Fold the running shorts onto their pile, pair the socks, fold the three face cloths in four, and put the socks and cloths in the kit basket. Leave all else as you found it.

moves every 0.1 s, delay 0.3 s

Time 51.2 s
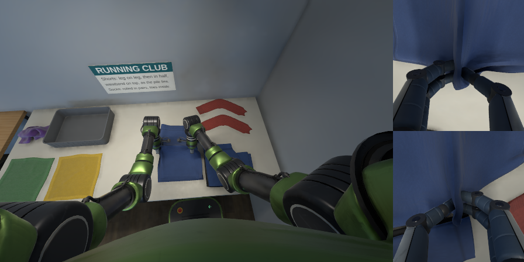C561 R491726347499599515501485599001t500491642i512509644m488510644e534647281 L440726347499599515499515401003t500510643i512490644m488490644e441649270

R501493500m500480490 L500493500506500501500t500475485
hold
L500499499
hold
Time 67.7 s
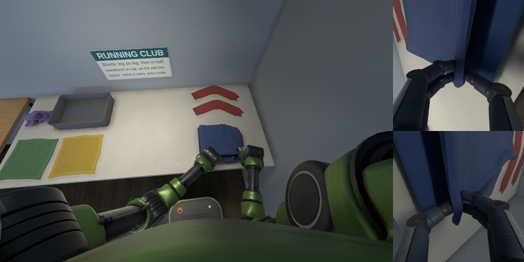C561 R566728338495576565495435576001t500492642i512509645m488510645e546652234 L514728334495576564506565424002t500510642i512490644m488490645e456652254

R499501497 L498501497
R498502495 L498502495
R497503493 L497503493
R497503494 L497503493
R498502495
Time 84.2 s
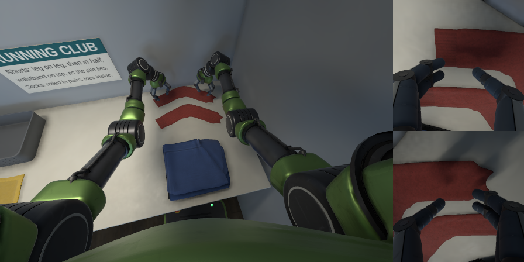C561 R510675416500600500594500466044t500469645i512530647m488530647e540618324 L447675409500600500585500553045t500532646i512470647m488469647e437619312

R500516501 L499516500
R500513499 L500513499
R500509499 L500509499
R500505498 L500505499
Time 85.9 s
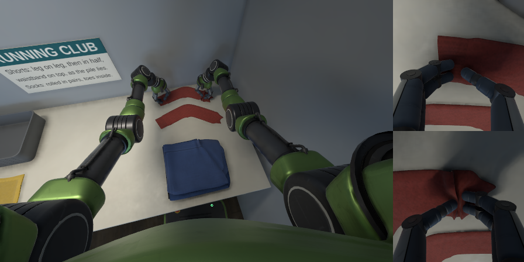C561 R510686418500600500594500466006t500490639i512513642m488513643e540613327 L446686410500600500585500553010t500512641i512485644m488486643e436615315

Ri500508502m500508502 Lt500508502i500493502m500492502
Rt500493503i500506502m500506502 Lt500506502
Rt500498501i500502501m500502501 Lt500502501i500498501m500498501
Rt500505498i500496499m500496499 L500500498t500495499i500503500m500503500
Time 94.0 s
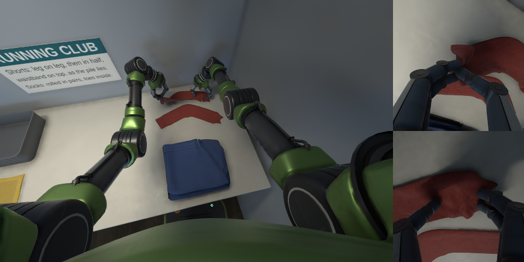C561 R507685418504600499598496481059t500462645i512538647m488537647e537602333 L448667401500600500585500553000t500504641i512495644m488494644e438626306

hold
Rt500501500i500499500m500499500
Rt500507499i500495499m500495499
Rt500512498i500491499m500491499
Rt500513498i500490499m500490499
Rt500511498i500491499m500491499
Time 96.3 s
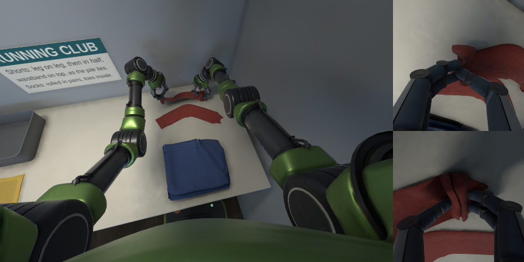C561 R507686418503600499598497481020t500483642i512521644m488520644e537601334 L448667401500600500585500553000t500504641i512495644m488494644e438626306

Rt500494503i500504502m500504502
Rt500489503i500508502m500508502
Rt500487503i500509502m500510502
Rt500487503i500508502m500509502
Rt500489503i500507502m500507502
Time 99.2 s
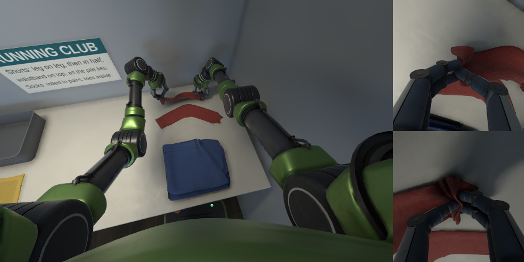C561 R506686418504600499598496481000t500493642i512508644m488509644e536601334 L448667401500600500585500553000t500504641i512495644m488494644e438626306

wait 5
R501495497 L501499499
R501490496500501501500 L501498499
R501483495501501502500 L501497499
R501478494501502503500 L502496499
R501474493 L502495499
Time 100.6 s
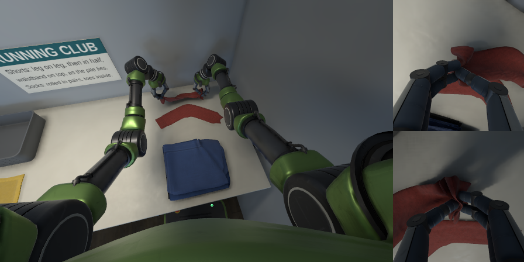C561 R507678417501600500598499479000t500492642i512508644m488508644e538612328 L448666401500600500585500553000t500504641i512495644m488494644e438626306

R501475491500503500500 L503492498
R501476489500504500500 L504491497
R502478488500504500500 L504491497
R502480485500504500500 L505491496
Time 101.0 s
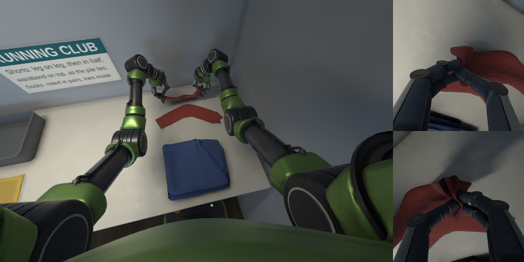C561 R507670414500600500597500476000t500492642i512508644m488508644e539617324 L449664401500600500585500553000t500504641i512495644m488494644e438625306

R503484482499504500500 L506493494
R504491479499504500500 L508496490
R505498477500504500500 L509500487
R505502476500503500500 L509503484
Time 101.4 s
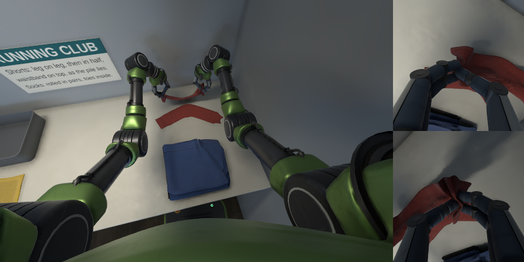C561 R507662410500600501596500471000t500492642i512508644m488508644e539621321 L451661400500600500585500553000t500504641i512495644m488494644e439625306

R505504476500503500500 L508504482
R505507477 L506507480
R505510478 L505509479
R504512479 L504512480
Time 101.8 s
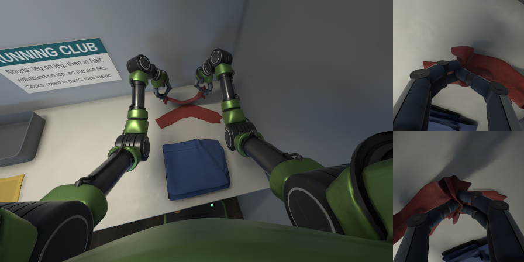C561 R509661403500600501594500467000t500492642i512508644m488508644e540628315 L454661396500600500585500553000t500504641i512495644m488494644e440628303

R504514480 L504514481
R504516482 L504516482
R504517483 L504516482
R504517483 L504517482
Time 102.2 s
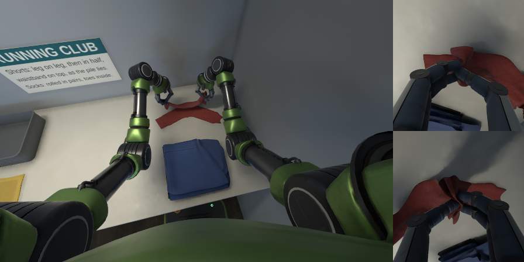C561 R510665395500600500594500466000t500492642i512508644m488508644e541634308 L456665389500600500585500553000t500504641i512495644m488494644e441634297

R504516482 L504517482
R503516482 L504517482
R503517483 L504517483
R503516485 L503516485
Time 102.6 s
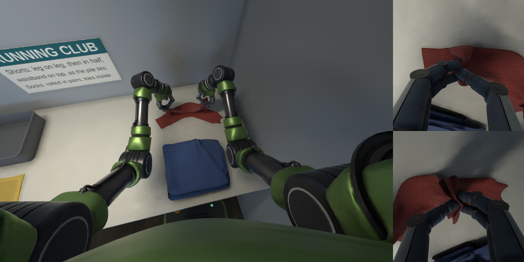C561 R512671389500600500594500466000t500492642i512508644m488508644e542639302 L457671383500600500585500553000t500504641i512495644m488494644e442638291

R503514487 L503514487
R503512489 L502512489
R502509492 L502508492
L501505495
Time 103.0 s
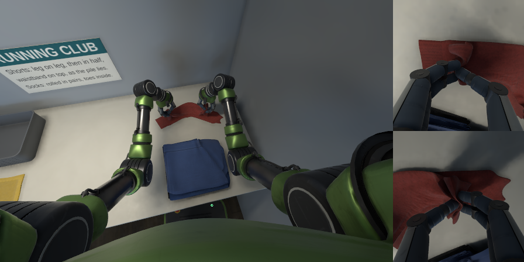C561 R513677384500600500594500466000t500492642i512508644m488508644e543642295 L458677378500600500585500553000t500504641i512495644m488494644e442642285

R500501497
hold
hold
hold
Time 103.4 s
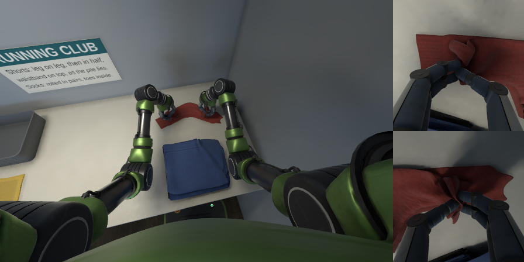C561 R513680381500600500594500466000t500492642i512508644m488508644e544644292 L459680375500600500585500553000t500504641i512495644m488494644e442644281

hold
hold
R500500500
hold
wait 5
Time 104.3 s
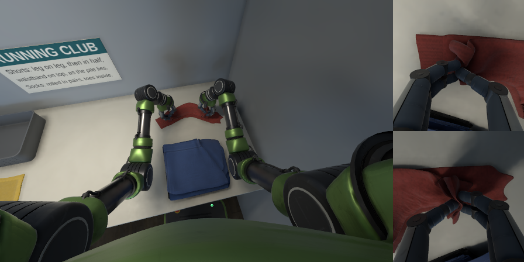C561 R513681381500600500594500466000t500492642i512508644m488508644e544644292 L459680375500600500585500553000t500504641i512495644m488494644e442644281

hold
R500500497 L499500496
R501501495 L498502494
R501504493 L498504491
R502506492 L498506491
R502508493 L498508492
R501509495 L498509495
R500508498 L499508497
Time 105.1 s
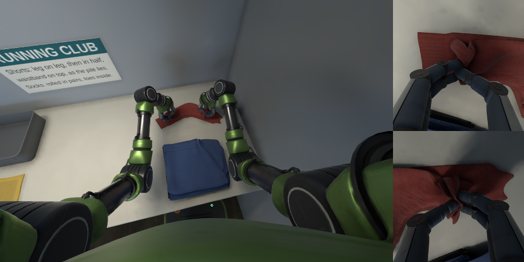C561 R513682380500600500594500466000t500492642i512508644m488508644e544645291 L458681373500600500585500553000t500504641i512495644m488494644e442645280

R500506499 L500506499
L500503499
hold
hold
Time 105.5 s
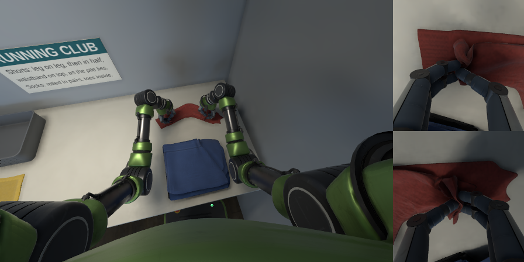C561 R514685379500600500594500466000t500492642i512508644m488508644e545646289 L458685372500600500585500553000t500504641i512495644m488494644e442646278

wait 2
R501500498 L499500499
R502500498t500522487i500482491m500482491 L498500498t500481489i500515492m500517492
R503500498t500516492i500487495m500487495 Lt500487493i500510495m500512494
R503500498t500502500i500499500m500499500 L498500498t500501501i500499500m500501500
R504499498t500492503i500507502m500507502 L498500498t500511504i500491502m500492502
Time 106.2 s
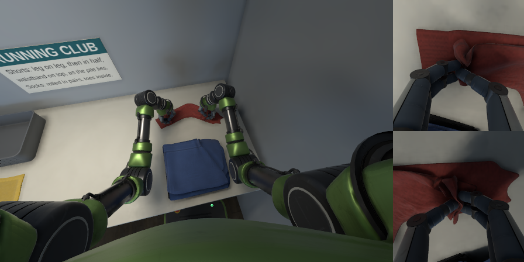C561 R514685379500600500594500466000t500492642i512508644m488508644e545646289 L457685372500600500585500553000t500504641i512495644m488494644e442646277

R504499498t500489503i500510502m500509502 L497500497t500514505i500489503m500490503
R503500498t500487503i500512502m500512502 L497500497t500516504i500488503m500488502
R503500498t500489502i500510502 L497500498t500514503i500490502m500493501
R503500498t500488501i500512501m500511501 L498500498t500514502m500495500
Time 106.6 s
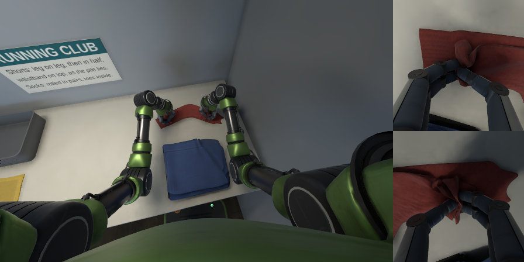C561 R515685378500600500594500466002t500490643i512509645m488510645e545646288 L457685372500600500585500553000t500506642i512492644m488492645e442646277

R504500498t500489501i500511501m500510501 L498501498t500513502m500497500
Rt500489500i500511500m500512500 L498501498t500512501i500498500m500496500
R503501499t500490500i500511500m500511500 L498501498t500511501i500496500m500495500
R503501499t500492500m500509500 L498501498
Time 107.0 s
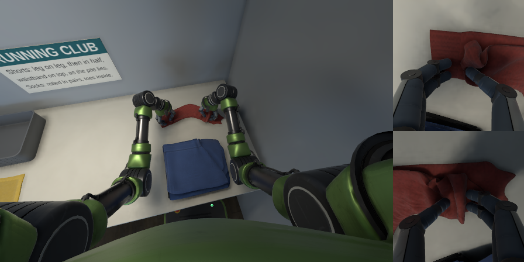C561 R516685378500600500594500466029t500476646i512522647m488521647e546646288 L456685371501600500585499553025t500522645i512480647m488481647e441646277

R504500498t500492500i500509500m500509500 L498501498t500508500i500495500m500495500
R504500498t500497500i500504500m500504500 L498501497
R504500498t500503499i500499499m500499499 L498501497t500507500i500495500m500495500
R503500499i500496500m500496500 L498501497t500504500
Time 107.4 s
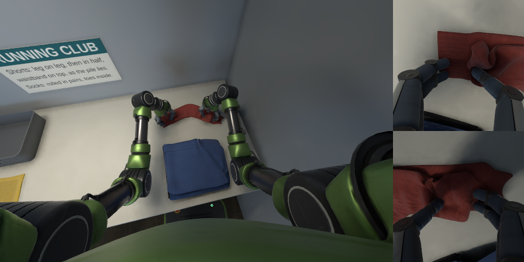C561 R517685378500600500594500466049t500466646i512532647m488532647e546647288 L455685371501600500585499553038t500531646i512477647m488476647e441647276

R503500499t500508499i500494500m500494500 L498501498t500505500i500494500m500495500
R503500498t500504500i500497500m500497500 L498501498i500494499
R503500498t500497500i500502500m500502500 L498501498t500505500i500492499m500494500
R503500498t500491501i500507501m500507501 L498500497t500503500
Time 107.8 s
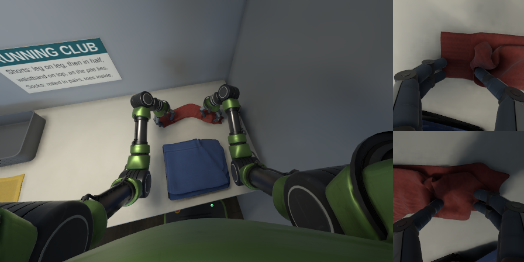C561 R518685377500600500594500466048t500467645i512532646m488532646e546647287 L454685370501600500585499553047t500536645i512472647m488472647e441647276

R503500498t500494501i500505501m500505501 L498500497t500504500i500496500m500495500
R504500498t500490500i500510500m500510500 L498500497
R504500498t500493500i500507500m500507500 L497500498t500504500i500497500m500495500
R504500498t500488500i500513500m500512500 L497500498
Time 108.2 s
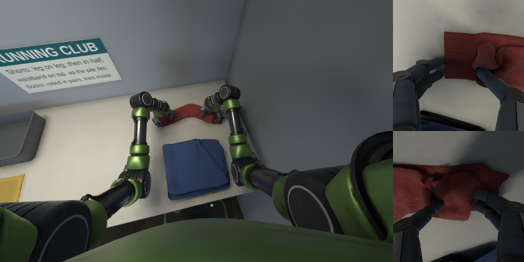C561 R520685377500600500594500466051t500465645i512533647m488534647e547647287 L453685369501600500585499553057t500540645i512465646m488466647e440647275

R503500498t500492500i500509500m500509500 L498500498t500505500i500495500m500495500
R503500498t500489499i500512499m500512499 L498500497t500503500
R503500498t500492500i500510499m500510499 L498500498
Rm500504500
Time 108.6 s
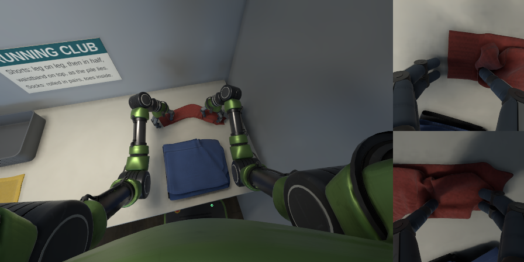C561 R521685376500600500594500466069t500456645i512542647m488542647e547647286 L452685369501600500585499553064t500544645i512462646m488462647e440647275

Rt500500501i500502500m500498500 L499500499t500499501
Rt500514500i500489501m500489501 Lt500498501
Rt500527497i500477499m500480499 Lt500497501
Rt500537492i500469497m500472497 Lt500497500
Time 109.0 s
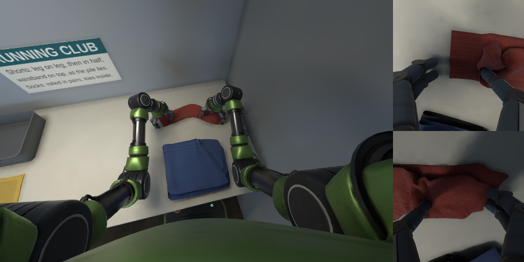C561 R522685376500600500594500466088t500447645i512552646m488551646e547647286 L452685368501600500585499553070t500546645i512459646m488459647e440647274

Rt500529493i500474496m500476496 Lt500496500
Rt500517496i500482497m500482497
Rt500505501i500491499m500491499 Lt500497500
Rt500499503i500497501m500497501 Lt500497500
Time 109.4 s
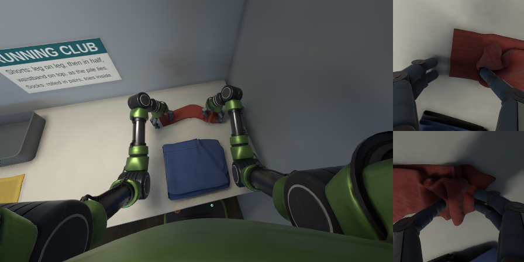C561 R522685376500600500594500466033t500478641i512528645m488528645e547647286 L451685368501600500585499553068t500545646i512459646m488459647e440647274

Rt500496504i500500502m500500502
Rt500496503i500501502m500502502
Ri500502502
Rt500498501m500501501
Rt500498501m500501501
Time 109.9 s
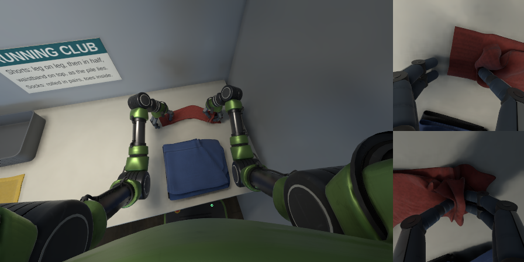C561 R522685376500600500594500466017t500483643i512517645m488518645e547647286 L451685368501600500585499553066t500542646i512459646m488459647e440647274

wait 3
Rt500499501
Rt500498501
hold
Lt500499500
hold
hold
Ri500501500m500501500 L501499499
R500499499t500497501i500503501m500503501 L502499500
R500498499t500494501i500505501m500504501 L502497500
L503496501t500501500
R500497499t500492500i500506500m500505500 L503495501t500501500
R500496500t500495500i500503500m500502500 L503494501
